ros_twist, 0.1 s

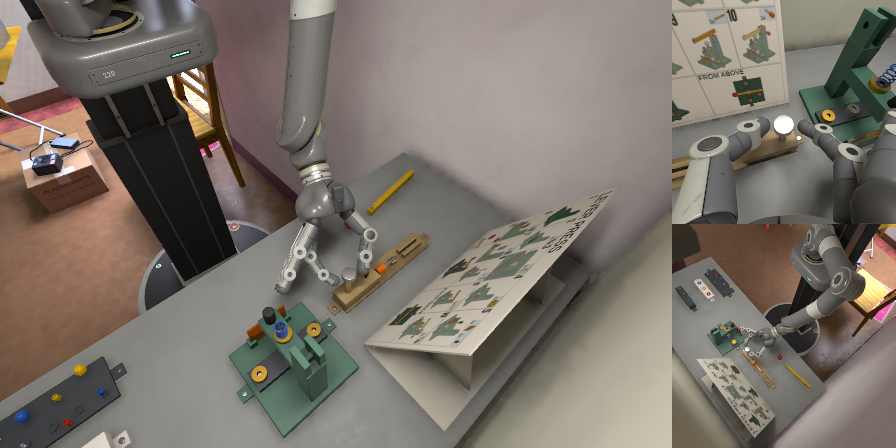R 584 157 98, 78 -20 -59, -25 -97 0, 37, tips 0 -31 175, 30 125 157, 0 29 178, -30 125 157. Camera 860 -82 667, -51 39 -76, 61 79 0

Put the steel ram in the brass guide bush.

twist: {linear: {x: 0.000, y: 0.000, z: 0.000}, angular: {x: 0.00, y: 0.00, z: 0.00}}
gripper: {position: 0.030}
thumb: {thumb_x: 0.000, thumb_y: 0.021, thumb_z: 0.000}
index: {index_x: 0.000, index_y: 0.000, index_z: 0.000}
middle: {middle_x: 0.000, middle_y: -0.025, middle_z: 0.000}
ring: {ring_x: 0.000, ring_y: 0.000, ring_z: 0.000}
